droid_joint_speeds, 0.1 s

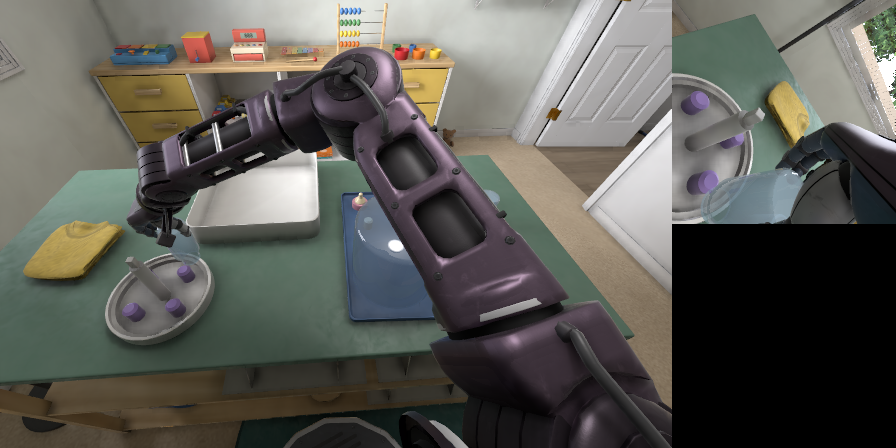R joints 109 6 -118 85 80 -35 22, 557 122 164, 27 -14 -95, 44 90 0, 43, tips 12 10 104, 18 65 105, 3 67 106, -11 62 102, -24 61 92. Torso joints 591. Base. Head -24 47. Camera 125 -33 548, 62 -27 -73, -40 -92 0

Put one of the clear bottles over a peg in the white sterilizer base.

[-0.16, -0.21, 0.01, -0.22, -0.09, 0.00, 0.05, 0.65, 0.000, 0.000, 0.000, 0.000, 0.000, 0.000, 0.000, 0.000, 0.000, 0.000, 0.000, 0.000, 0.000, 0.000, 0.000, 0.000, 0.000, 0.000, 0.00, 0.00, 0.00]
